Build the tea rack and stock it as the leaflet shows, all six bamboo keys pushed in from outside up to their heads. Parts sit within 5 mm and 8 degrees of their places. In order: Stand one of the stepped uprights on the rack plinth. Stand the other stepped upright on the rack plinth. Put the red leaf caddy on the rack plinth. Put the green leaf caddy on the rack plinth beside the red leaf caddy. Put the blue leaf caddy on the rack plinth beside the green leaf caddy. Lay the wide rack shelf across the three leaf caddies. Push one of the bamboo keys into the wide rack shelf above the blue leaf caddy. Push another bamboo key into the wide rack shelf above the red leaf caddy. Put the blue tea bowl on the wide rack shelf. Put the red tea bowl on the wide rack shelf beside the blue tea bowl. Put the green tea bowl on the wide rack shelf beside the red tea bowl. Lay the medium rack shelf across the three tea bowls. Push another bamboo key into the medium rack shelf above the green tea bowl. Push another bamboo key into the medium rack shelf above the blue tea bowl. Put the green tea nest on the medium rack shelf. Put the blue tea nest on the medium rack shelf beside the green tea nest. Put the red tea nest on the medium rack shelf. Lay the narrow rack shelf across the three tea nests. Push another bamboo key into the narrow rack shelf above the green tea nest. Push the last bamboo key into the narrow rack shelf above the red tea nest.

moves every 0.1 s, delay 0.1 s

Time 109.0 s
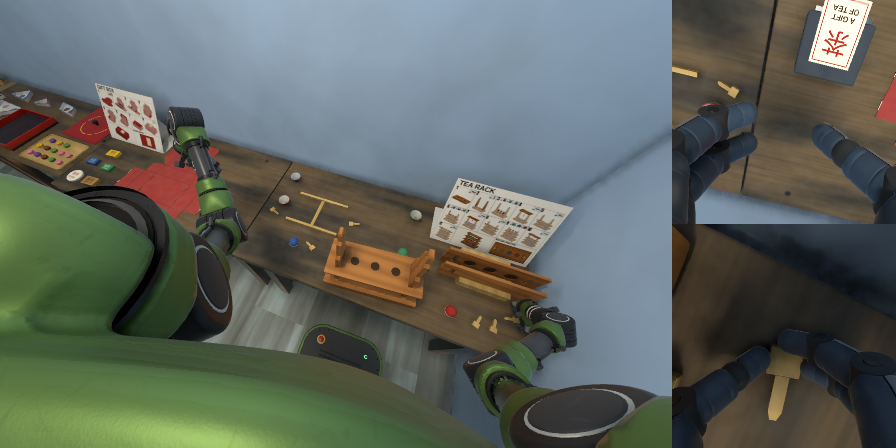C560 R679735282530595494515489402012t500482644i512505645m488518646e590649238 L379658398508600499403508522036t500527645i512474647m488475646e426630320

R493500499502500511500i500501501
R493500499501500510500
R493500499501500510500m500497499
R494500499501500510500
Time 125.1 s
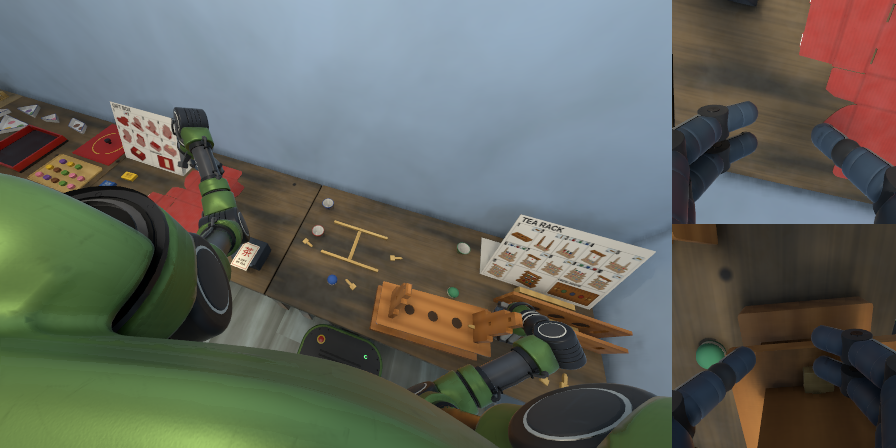C560 R633698273500600500474500403043t500469646i512529646m488530646e551656222 L384660397508600494404509525036t500527645i512474647m488475646e429630320

R539469520507499520500t500491500m500508500 L561523489485514499500
R545471528510498517500 L562524488486514499500
R547473534511497513500 L561523487487514499500
R547473536512498509500 L560523487487515499500
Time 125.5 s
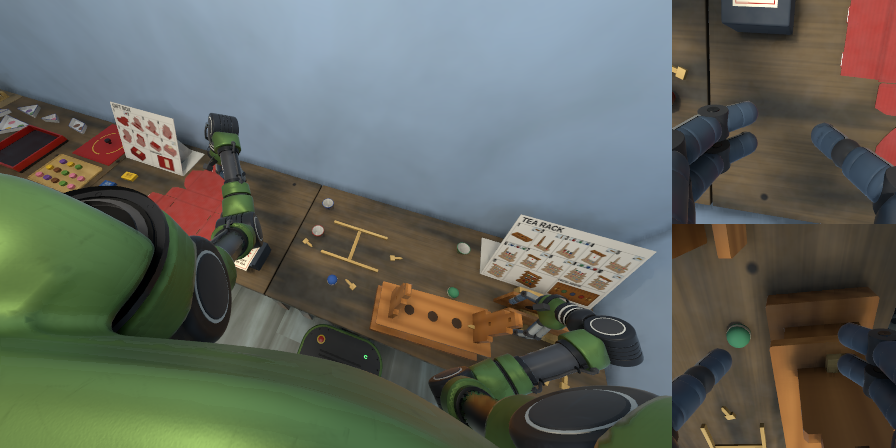C560 R645688280479598507474502403073t500455646i512545646m488545646e573655230 L403668393506597476409516538036t500527645i512474647m488475646e437634319

R546474537511498507500 L560523486488515499500
R545475538511498504500 L560523487489515499500
R544476540509497502500 L560523486490515499500
R543476542507496499500 L561523486491516499500
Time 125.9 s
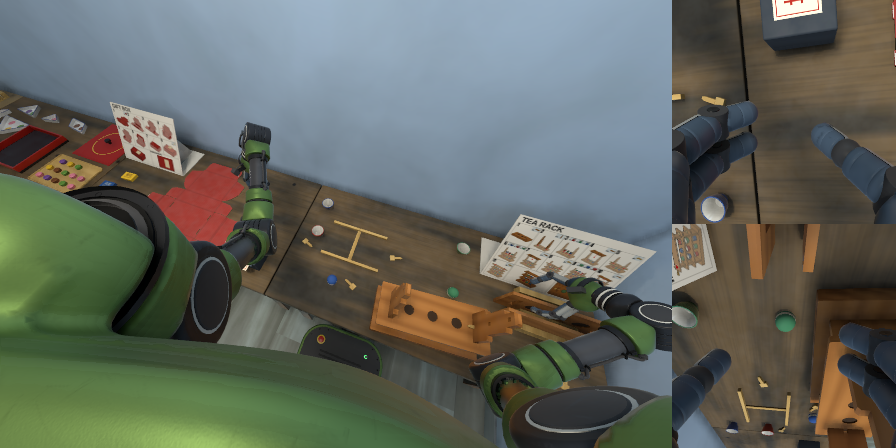C560 R661679293469593519476512404073t500454646i512545646m488545646e594647238 L425677389501592461417523551036t500527645i512474647m488475646e447637317

R541478545503495495500 L560523485493516499500
R538479547500494491500 L560522485494516499500
R536481550497493486500 L560522484495516498500
R534481551495492483500 L560522483496516498500
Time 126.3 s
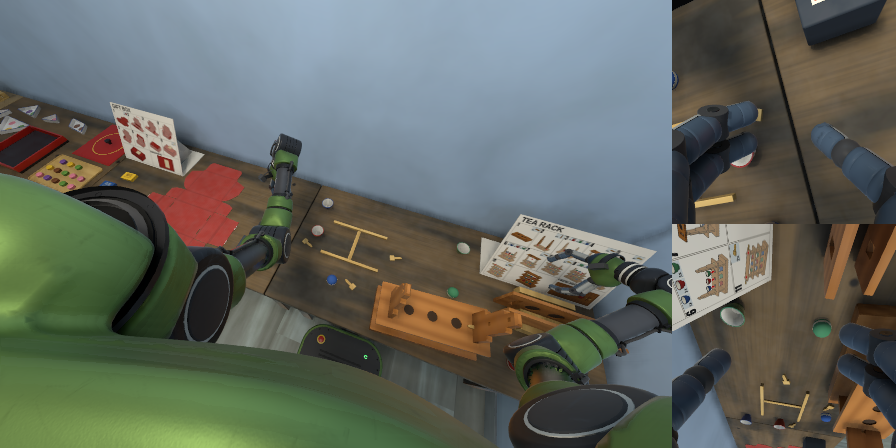C560 R675671309471593522483517403073t500454646i512545646m488545646e610637247 L446685384493588452428529564036t500527645i512474647m488475646e456640314

R532482552493491480500 L560522483497516498500
R530483551492490478500 L559522483498516497500
R525485545492491478500 L559521482499516497500
R519487536494492481500 L559521482500516496500
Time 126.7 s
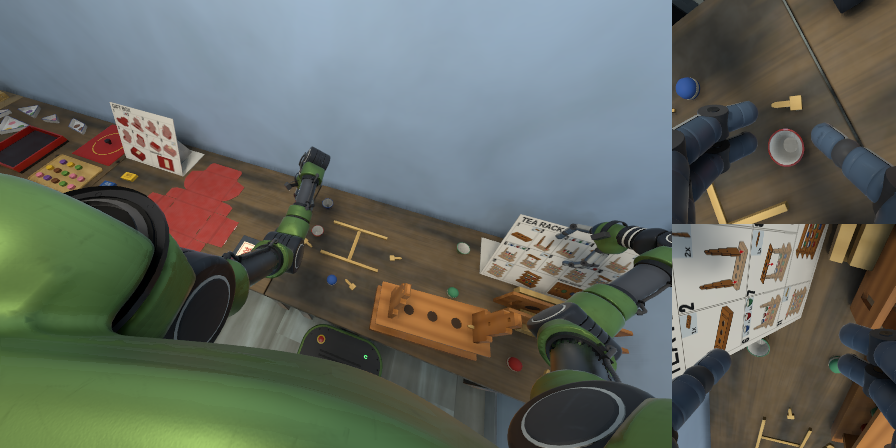C560 R688666328490599512497512401073t500454646i512545646m488545646e619624260 L467693379485586451443533575036t500527645i512474647m488475646e465642309

R511491521496495487500 L559521481501516496500
L559520480502516496500
L559519479504517495500
L559519479505517494500
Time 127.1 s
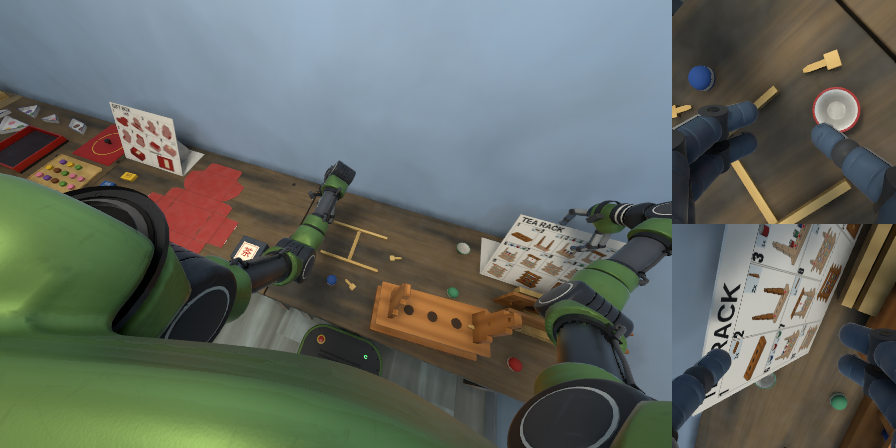C560 R694663337506600506506506400073t500454646i512545646m488545646e620617267 L489700372478587455460535585036t500527645i512474647m488475646e472643303

R498499499 L559519479505516493500
L559519479505516493500
L559518479506516492500
L558518478507516492500
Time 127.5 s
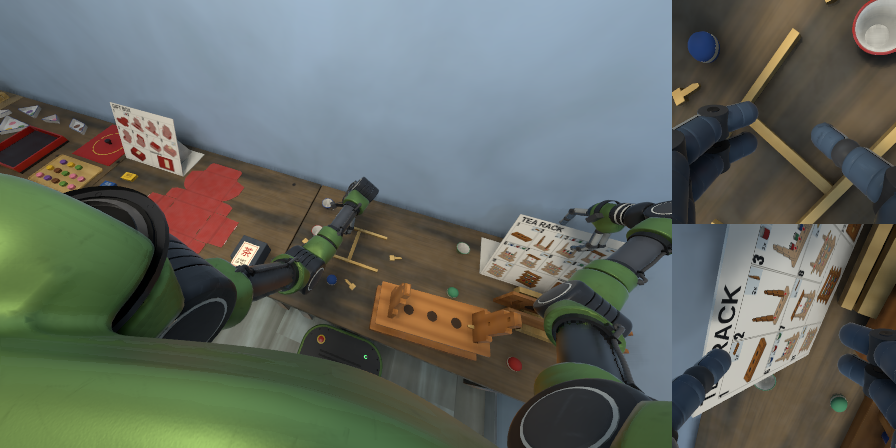C560 R694663337507600506506506400073t500454646i512545646m488545646e620618268 L510707366476590465481531593036t500527645i512474647m488475646e478644298

L558517477508515491500
L557517476508515490500
L557517475509516488500
L557516475509516488500
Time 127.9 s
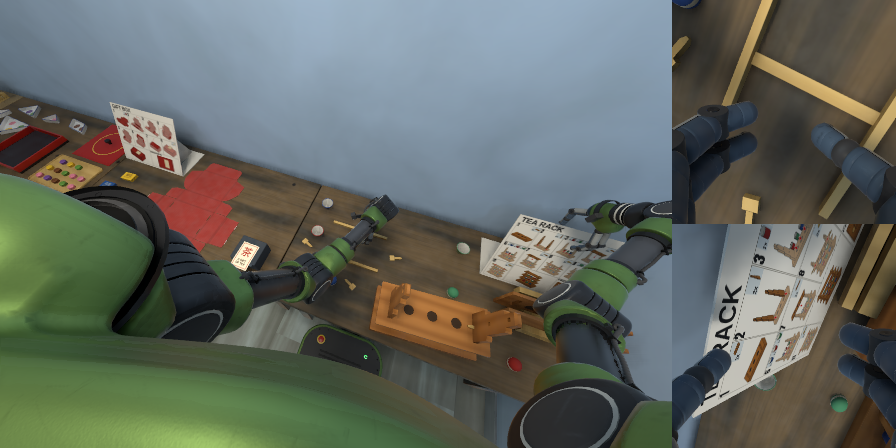C560 R694663337507600506506506400073t500454646i512545646m488545646e619618267 L531714359479595478502523597036t500527645i512474647m488475646e483645292

L557515474509516487500
L555513475509515486500
L547511477508514487500
L537508482507511489500
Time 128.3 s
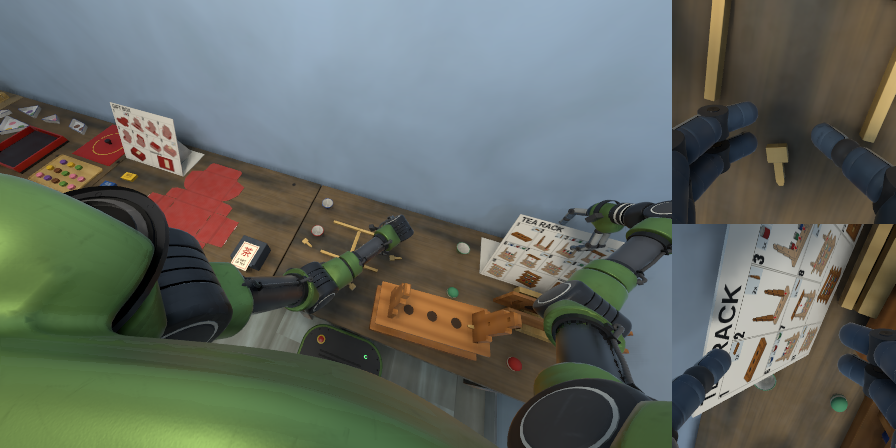C560 R694663337507600506506506400073t500454646i512545646m488545646e619618268 L552720351490599491524511596036t500527645i512474647m488475646e486646286

L522505488504507492500
hold
L502500498
hold
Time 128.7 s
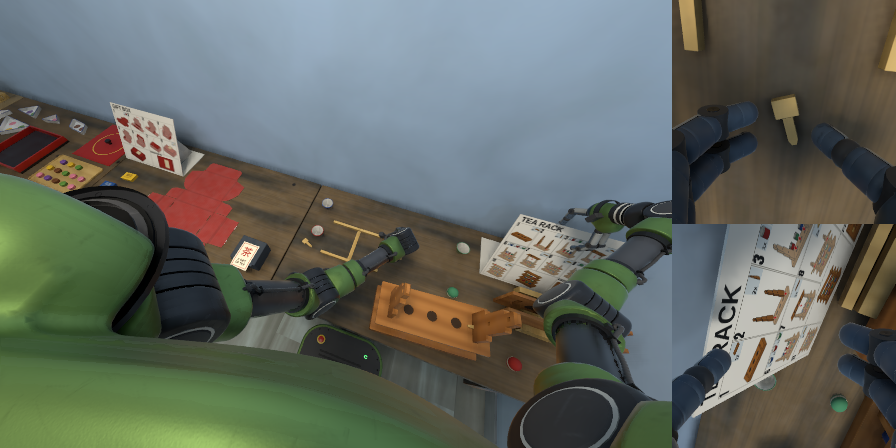C560 R693663337507600506506506400073t500454646i512545646m488545646e619618268 L562722346499600498534502594036t500527645i512474647m488475646e486647284

L499499500500500500500
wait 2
R498498499 L498499500
R497497499 L497499501
hold
